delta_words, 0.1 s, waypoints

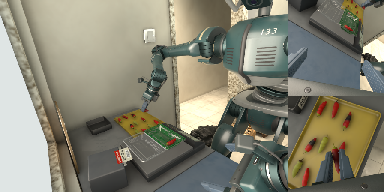R -44 355 824, -46 87 19, 38 0 93, 13. L 149 307 320, -41 52 75, 72 -32 61, 110. Base. Camera 438, -4 32 95, 99 12 0

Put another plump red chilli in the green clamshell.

R right 31 up 8 near 84 ccw 18 close 2 L up 1 B500500500
